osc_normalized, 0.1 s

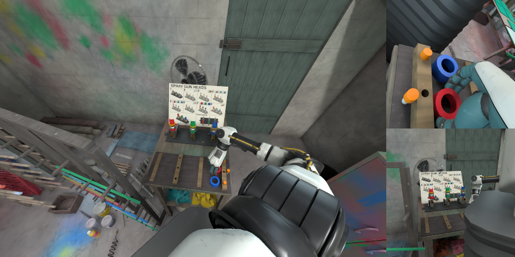R 250 -395 837, 0 -1 -100, -23 97 -1, 44, tips 15 17 124, 24 76 125, 6 77 125, -9 40 60, -21 39 54. Base. Head -40 45. Camera 53 -58 1538, 54 -45 -71, -64 -77 0

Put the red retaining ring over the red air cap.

[0.009, 0.001, 0.044, 0.002, 0.000, -0.028, 0.38, 0.000, 0.000, 0.000, 0.000, 0.000, 0.000, 0.000, 0.000, 0.000, 0.001, 0.005, -0.017, -0.002, 0.007, -0.013, 0.000, 0.000, 0.000, 0.000, 0.000]
